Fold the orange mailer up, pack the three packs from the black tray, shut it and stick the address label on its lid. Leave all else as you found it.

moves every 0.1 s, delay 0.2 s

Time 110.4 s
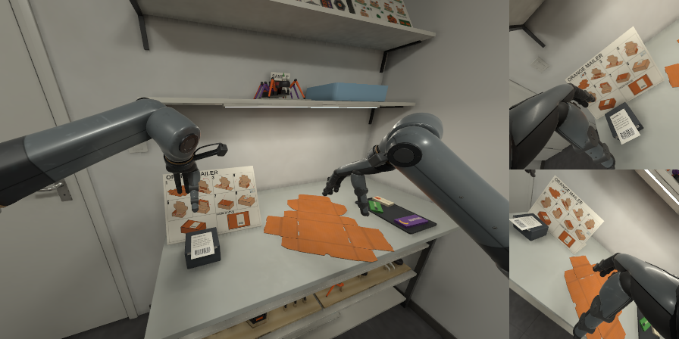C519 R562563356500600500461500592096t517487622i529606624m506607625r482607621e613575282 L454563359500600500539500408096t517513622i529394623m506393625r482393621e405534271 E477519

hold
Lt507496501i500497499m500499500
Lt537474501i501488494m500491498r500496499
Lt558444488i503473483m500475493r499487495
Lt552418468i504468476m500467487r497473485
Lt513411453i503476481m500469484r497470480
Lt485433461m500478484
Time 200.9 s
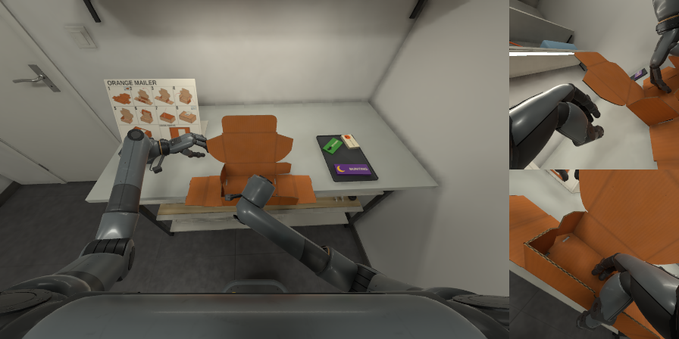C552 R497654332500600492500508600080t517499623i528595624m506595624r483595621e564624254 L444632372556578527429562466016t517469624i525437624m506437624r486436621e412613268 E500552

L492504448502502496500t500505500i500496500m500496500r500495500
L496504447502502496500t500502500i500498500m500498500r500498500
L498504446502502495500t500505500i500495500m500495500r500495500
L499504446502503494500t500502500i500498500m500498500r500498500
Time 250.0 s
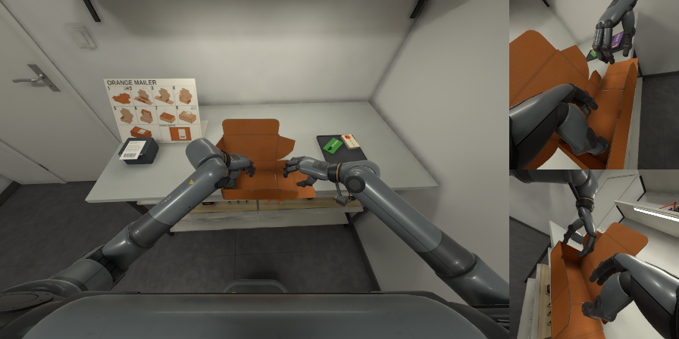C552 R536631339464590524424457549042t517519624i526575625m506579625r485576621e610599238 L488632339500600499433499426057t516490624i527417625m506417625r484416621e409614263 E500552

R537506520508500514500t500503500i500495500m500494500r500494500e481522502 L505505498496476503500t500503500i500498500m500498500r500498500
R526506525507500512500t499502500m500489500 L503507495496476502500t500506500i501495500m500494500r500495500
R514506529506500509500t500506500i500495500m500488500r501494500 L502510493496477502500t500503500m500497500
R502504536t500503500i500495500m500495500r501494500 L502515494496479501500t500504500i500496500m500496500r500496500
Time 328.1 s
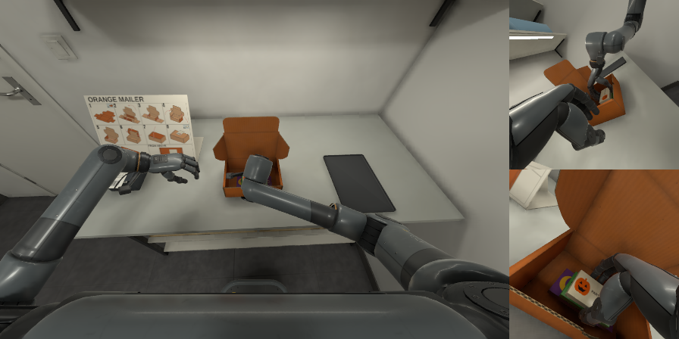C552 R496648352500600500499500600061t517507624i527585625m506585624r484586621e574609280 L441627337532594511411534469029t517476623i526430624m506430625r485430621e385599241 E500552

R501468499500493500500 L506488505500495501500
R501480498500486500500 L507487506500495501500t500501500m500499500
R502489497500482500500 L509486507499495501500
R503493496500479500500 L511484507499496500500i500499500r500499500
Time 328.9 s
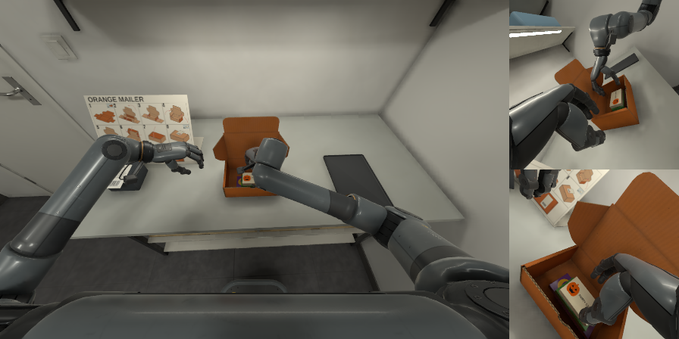C552 R497634350500600500468500595061t517508624i527585625m506585624r484586621e583603282 L446618341529595514415532459032t517477623i526429624m506429625r485429621e383597245 E500552

R512498493501479502500t500504500i500497500r500497500 L515479510500493500500
R515498492501479502500t501513499i499493500m500495500r501494500 L515477511500491500500
R519498491501479502500t500504500i500496500r500495500 L517473512500487500500
R522498492501479503500t500504500i500495500m500495500r500495500 L518468513501483500500
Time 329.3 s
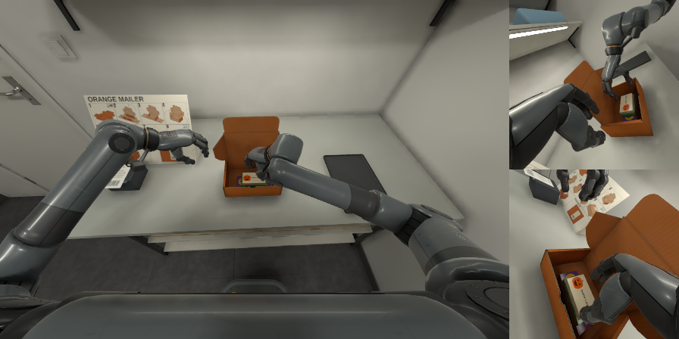C552 R501632347499600501436498577056t517511624i527582625m506584624r484583621e593597280 L452608346526595516419531451033t517478623i526428624m506429625r485428621e383595251 E500552

R526498492502479503500m500495500 L521465514501481500500
R530499492502480504500t500505500i500497500m500499500 L523465516500481500500
R537499494502483506500t500501500i500499500m500498500 L526469517500481500500
R543499495502486507500t500505500i500497500m500498500 L528473517500481499500
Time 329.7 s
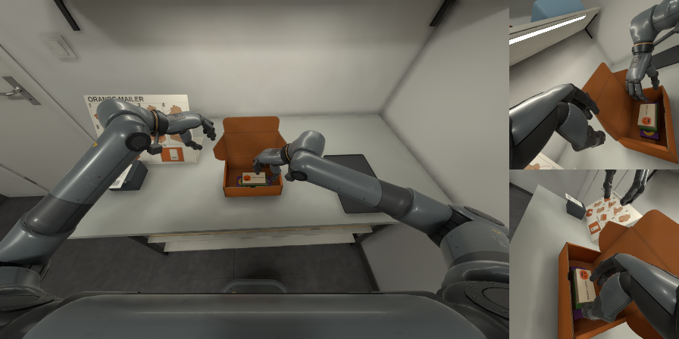C552 R510631343495600504415493552044t517517624i526576625m506578624r485577621e605588275 L460595352521595522432530433033t517478623i526428624m506429625r485428621e385593260 E500552

R547499496502488508500t500498500i500501500m500498500 L529479516501479499500
R548499496502491508500t500499500i500499500m500498500r500498500 L531485515502477500500
R547498496502496508500i500501500 L534489516502476500500
R546497496502500508500t500501500i500499500m500498500r500498500 L537491516502476500500
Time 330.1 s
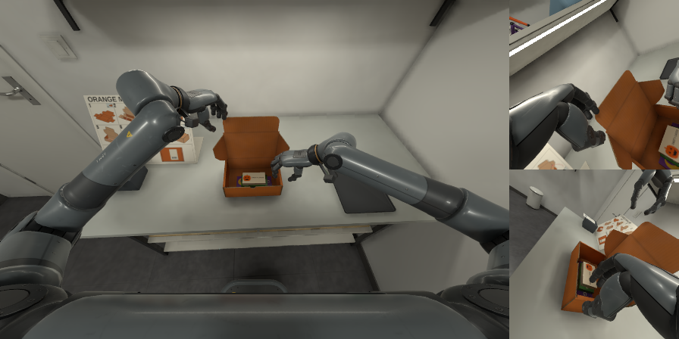C552 R527630341483598506406482531038t517521624i526574625m506576624r485577621e616578265 L471583359514595527456531416033t517478623i526428624m506429625r485428621e393591277 E500552

R546495495501501508500t500504500i500498500m500499500 L540493516502476500500
R544494496501501508500t499500500i500500501m500501500 L540495515501477500500
R527497497t500499500i500499500m500500501 L526498509501486500500
R509500499t500499500i500501500m500499500
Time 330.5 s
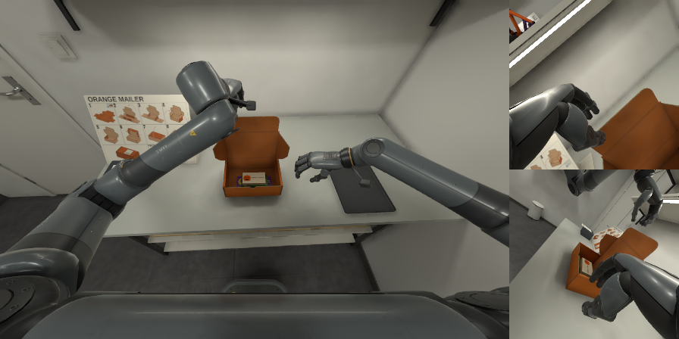C552 R547628339471595509409470527038t517520624i526574625m506574624r485575621e621572252 L486578367503594533489533406033t517478623i526428624m506429625r485428621e412589295 E500552

Ri500500499m500499500
hold
R499500499500501500500
hold
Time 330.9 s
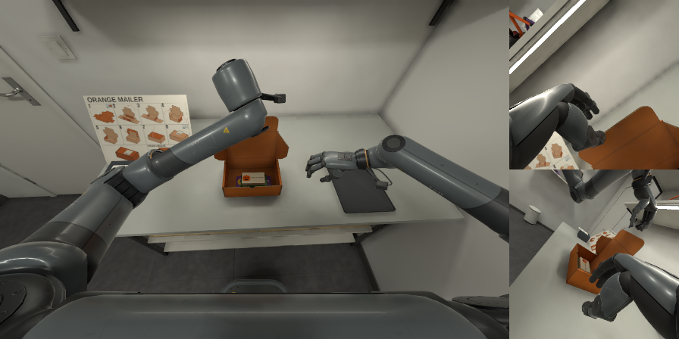C552 R554628338467594510410466527038t517520624i526574625m506574625r485575621e622572249 L493578369499594534501534406033t517478623i526428624m506429625r485428621e420587300 E500552

L503500500
L502500500
hold
hold
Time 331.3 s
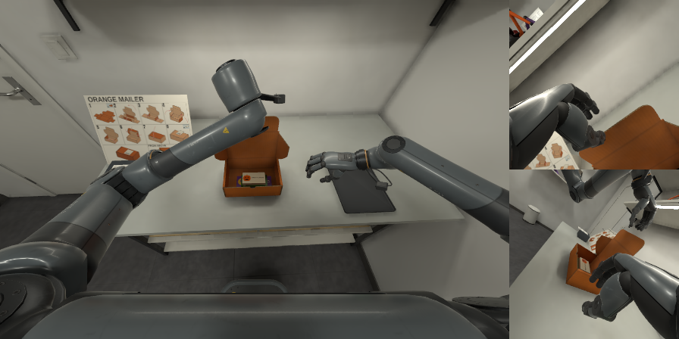C552 R554628338467594511410466528038t517520624i526574624m506574625r485575621e622572248 L493578369499594534501534406033t517478623i526428624m506429625r485428621e420587300 E500552

hold
R501500500
L499507500t500499500m500501500r500501500
L497518500500499500500t501493499i500503499m500502499
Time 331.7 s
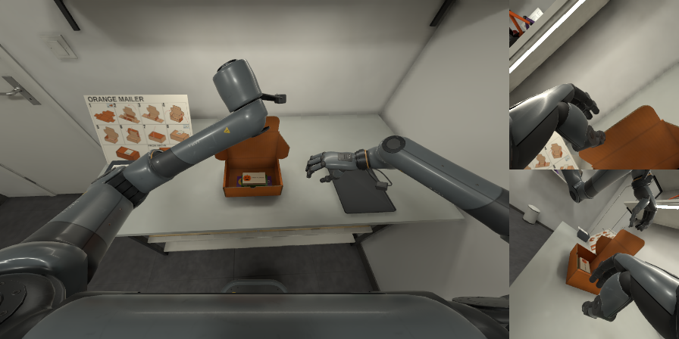C552 R554628338467594511410466528038t517520624i526574624m506574625r485575621e622572248 L493578369499594534501534406033t517478623i526428624m506429625r485428621e421587300 E500552

L496526501500498500500t500496500i500504500m500503500r500503500
L497528502t501492498i500504499m500502499
L498522501500499500500t500501501i500499501m500501501
R500500500 L499510500t500498501i500503501m500504501r500504500
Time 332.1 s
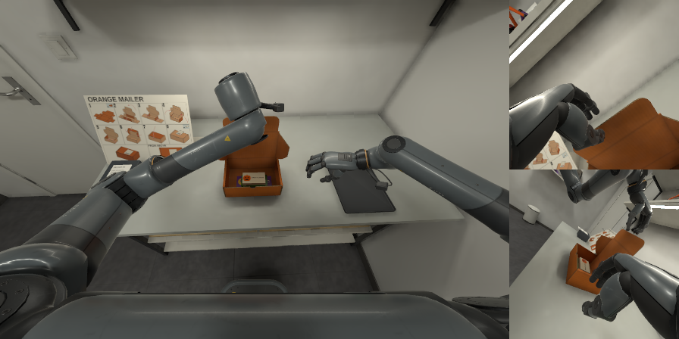C552 R554628338467594511410466528038t517520624i526574624m506574625r485575621e622572248 L492585369499594534502534406027t517474623i526431624m506430624r485429621e420590298 E500552

Li500502501m500504501
Lt500498500i500502500m500501500
Lt501488497i499507498m500504498
Lt499500500i500502500m500501500
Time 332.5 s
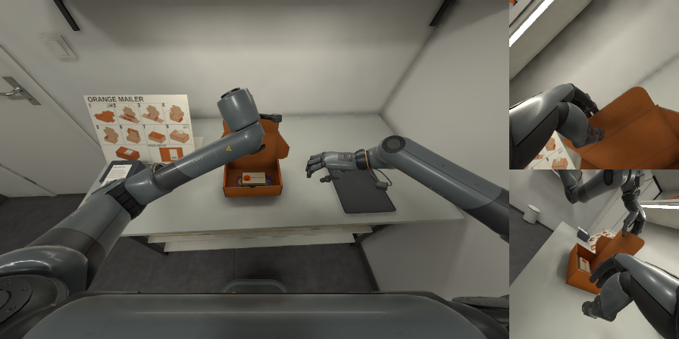C552 R554628338467594511410466528038t517520624i526574624m506574625r485575621e622572248 L492590370499594534503534406022t517472624i525433625m506434625r486434621e419592296 E500552

Lt500501500i500499500r500504500
Lt500497500i500502500m500502500
Lt500500501i500502500r500501500
Lt500495499i500504499r500501500
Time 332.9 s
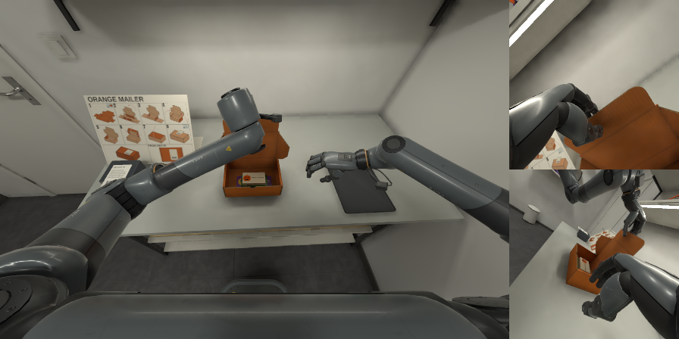C552 R554628338467594511410466528038t517520624i526574624m506574625r485575621e622572248 L492590370499594534503534406016t517468623i525436624m506436625r486435621e419592296 E500552

Lt501487496i499508498m500505499
Lt500501500i500500501m500501500
Lt500501501i500501501m500503500r500504500
Lt500501500i500499500m500499500r500505500
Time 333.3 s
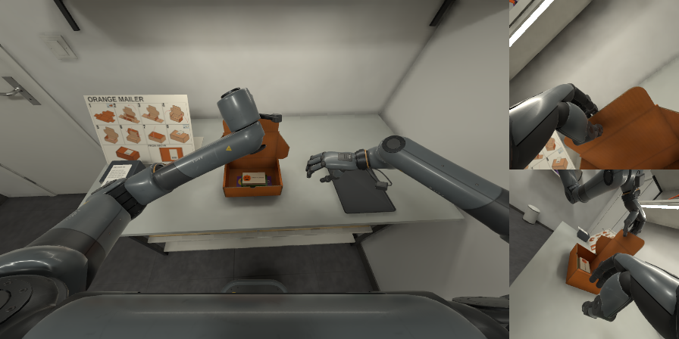C552 R554628338467594511410466528038t517520624i526574624m506574625r485575621e622572248 L492590370499594534503534406008t517463622i525440624m506439624r486438621e419592296 E500552

Lt501486495i499508497m500504499r500503500
Lt500501501i500501501m500501501
Lt500498500i500502500m500501500r500501500
Lt501492497i500506498m500502499r500503499
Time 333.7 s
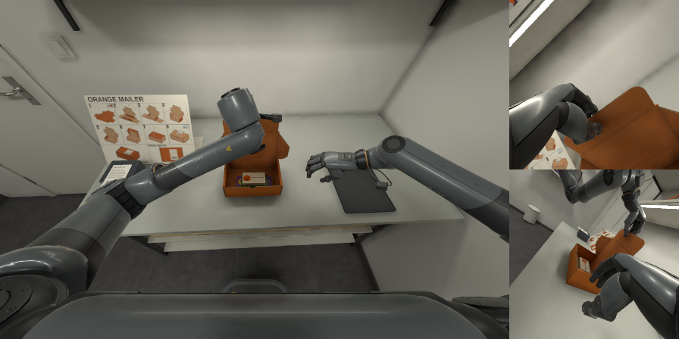C552 R554628338467594511410466528038t517520624i526574624m506574625r485575621e622572248 L492590370499594534503534406003t517461622i525442623m506441624r486442621e419592296 E500552

Lt503478491i499514495m500507497
Lt503475488i499515494m500508497r500504498
L500500497505500500500
L500502491514500501500i499515493m500507497
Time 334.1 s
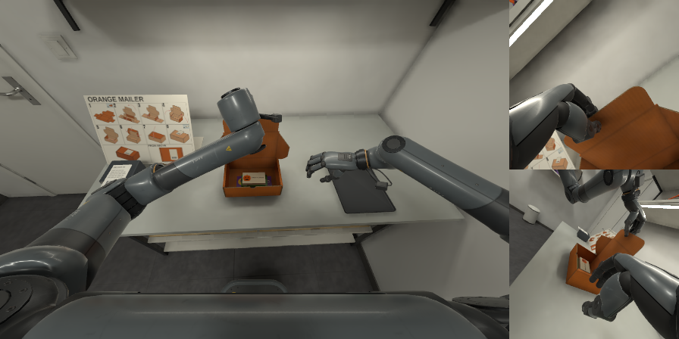C552 R554628338467594511410466528038t517520624i526574624m506574625r485575621e622572248 L492590369499594534503534406000t517458622i524444624m506443623r486442621e419592296 E500552

L500503486519500501500t504477489
L500505485520500501500e484508485
L500506487521500501500e485506485
L501508489521500501500e488507486
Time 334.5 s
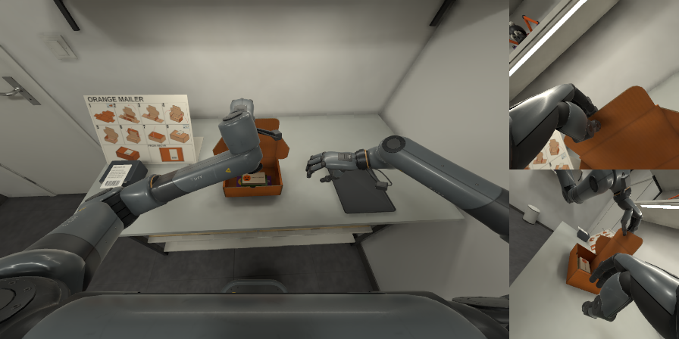C552 R554628338467594511410466528038t517520624i526574624m506574625r485575621e622572248 L492591366498585552503553415000t517458621i524444624m506443624r486442621e415595292 E500552

L501510489521500501500e490507487
L501512489520500501500e492507488
L501514491520500501500e494506489
L501517492520500501500t504479490i499517493m500509496e496505491
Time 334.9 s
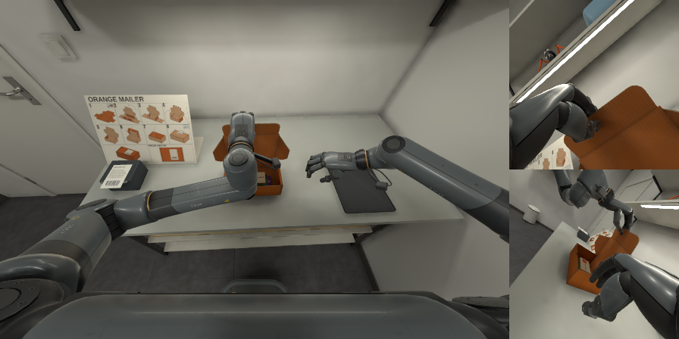C552 R554628338467594511410466528038t517520624i526574624m506574625r485575621e622572249 L492593361497564577502577436000t517457621i524443624m506443624r486441621e409598286 E500552

L501519494520500501500e499504495
L501520498520500501500
L501521501520500502500
L501520501520500502500
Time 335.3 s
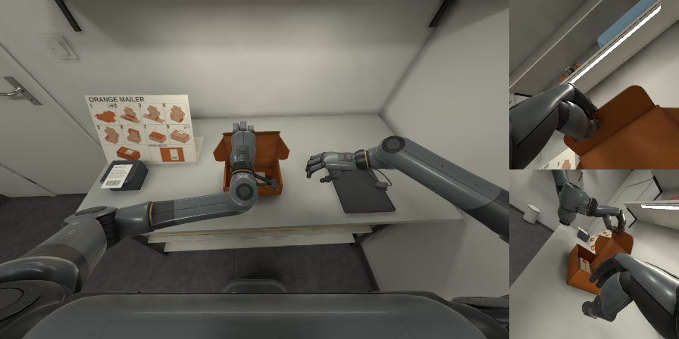C552 R554628338467594511410466528038t517520624i526574624m506574625r485575621e622572249 L492596358497537593502593463000t517456621i524443624m506442624r486441621e407600283 E500552

L501518501520500501500
L501517502519500501500
L501517503519501501500
L501517503520501501500
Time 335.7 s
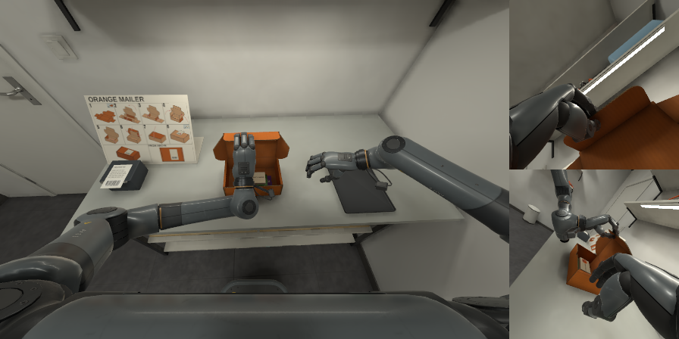C552 R554628338468594511410466528038t517520624i526574624m506574625r485575621e622572249 L492602357496506600500600494000t517457621i524444624m506443624r486442620e411602283 E500552

L500514503515500501500
L500508503507500500500
hold
hold
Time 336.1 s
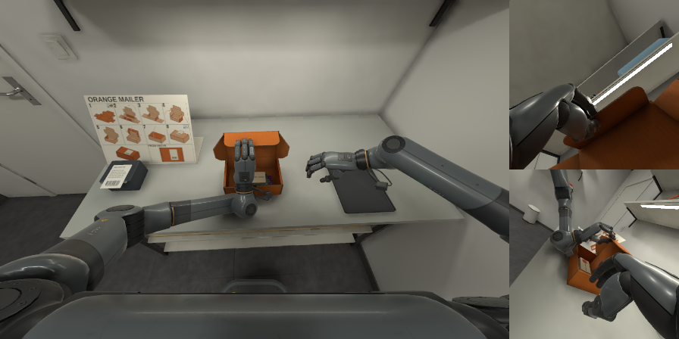C552 R554628338468594511410466528038t517520624i526574624m506574625r485575621e622572248 L492606358497482598499598518000t517457621i524444624m506443624r486443620e418604285 E500552

L500498501494499500500t502489496i499508497m500504498r500501500
L500493501485499499500t500499500i500499500m500500501r500500501e485495497
L500490500479500499500t500501500m500499500r500499500
L500488500477500499500i500499500m500499500r500499500
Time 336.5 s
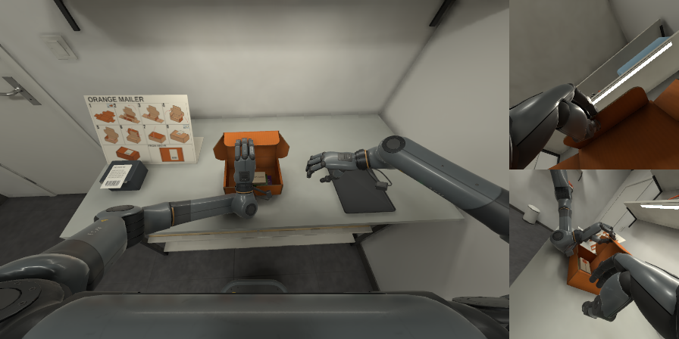C552 R554628338467594511410466528038t517520624i526574624m506574625r485575621e622572248 L492606358496487599499599513000t517458622i524444624m506443624r486443620e418604285 E500552

L500488501477499499500r500500499
L500488502477499499500r500499500
L499489502478500499500t500506500i500495500m500495500r500495500e491497496
L499489503478500498500t500510501i501494500m500493500r499493500e494497499
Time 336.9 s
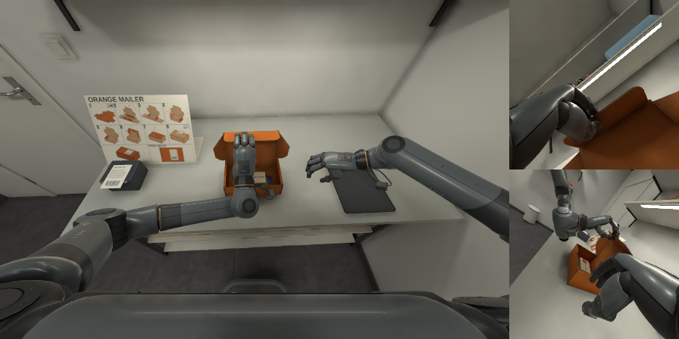C552 R554628338467594511410466528038t517520624i526574624m506574625r485575621e622572249 L492602358496521598501598479002t517459622i525442625m506441624r486441620e410602282 E500552

L499488503478500499500i501494500m500493500e498498501
L500486501479500499500t500509501i501493499m500494500r500495500e502499503
L501480490482500499500t500507501i501494500m500496500r500496501e504500503
L502473472487500499500t500507501m500496500r500495501e505502501
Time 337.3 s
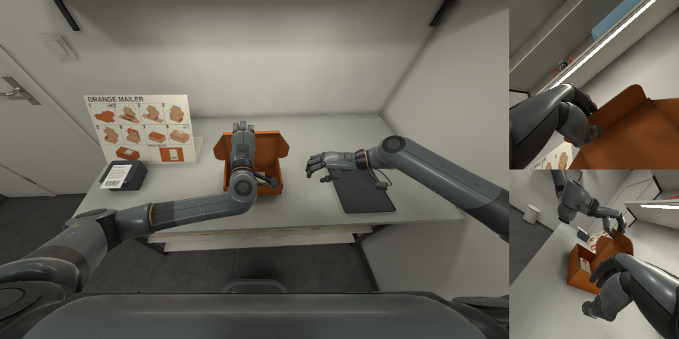C552 R554628338467594511410466528038t517520624i526574624m506574625r485575621e622572248 L492598358497553585501585447017t517468623i525435625m506435624r486435620e407601281 E500552

L501476470492500500500e505502501
L500488484496499500500t500503500r500498500
hold
hold
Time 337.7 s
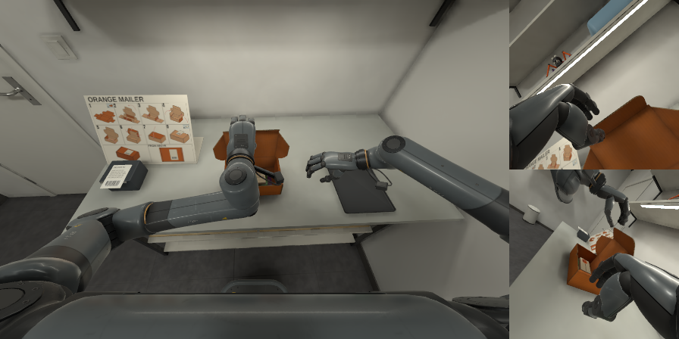C552 R554628338467594511410466528038t517520624i526574624m506574625r485575621e622572248 L493590349498566575502575434028t517475624i526430625m506430624r485430621e409602282 E500552

hold
hold
L499499499
hold
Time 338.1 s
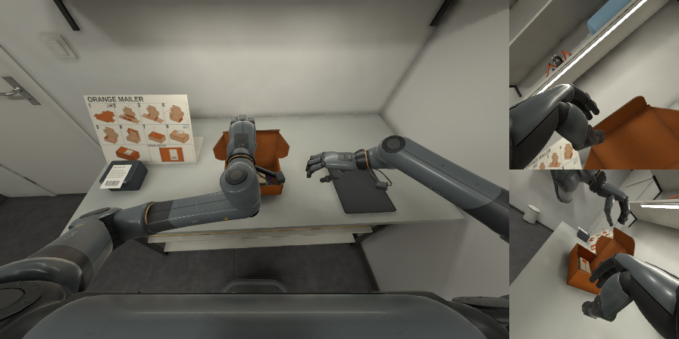C552 R554628338467594511410466528038t517520624i526574624m506574625r485575621e622572248 L493589348497567574502574433030t517476623i526430625m506430624r485430621e409602282 E500552

L499499500
hold
L499500500
hold
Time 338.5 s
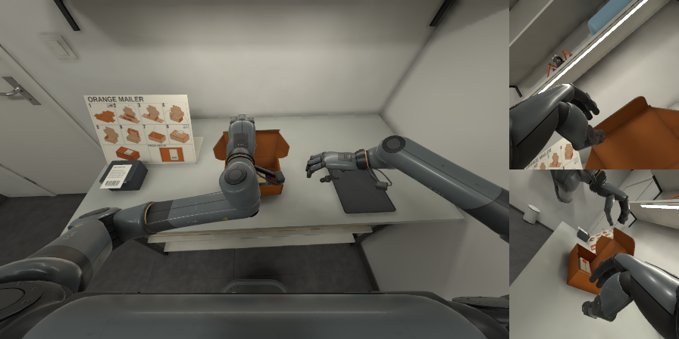C552 R554628338467594511410466528038t517520624i526574624m506574625r485575621e622572248 L492589348497567574502574433030t517476623i526430625m506430624r485430621e409602282 E500552

R500499502499500501500t500498500i500501501m500502500r500501500 L497500500499501500500t500501500i500499500m500499500r500499500
R499495512497499505500 L482501500491508502500
R498490522495499509500t500497500i500503500m500503500r500503500 L466503501483515505500t500502500i500498500m500498500r500498500e451476478
R495487526493500511500 L460504501480518505500i500499500e444464474
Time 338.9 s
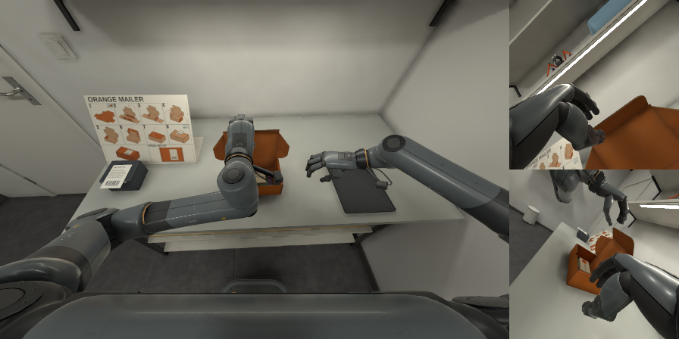C552 R554627339466594509411465528039t517519624i526575625m506575625r485575621e622572249 L491589348499569572500572431031t517476623i526429625m506429624r485429621e408602282 E500552

R495487527492500511500t500498500m500502500 L461504502480518505500t500502500i500498500m500498500r500498500e449456474
R496488526493500512500t500497500i500503500m500503500r500503500 L466505503479518505500t500502500
R497489526493500513500i500502500m500502500r500502500 L470505504479518505500t500502500i500498500m500498500r500498500
R497491525492500512500t500496500i500503500m500503500r500504500 L474506505479518505500t500502500
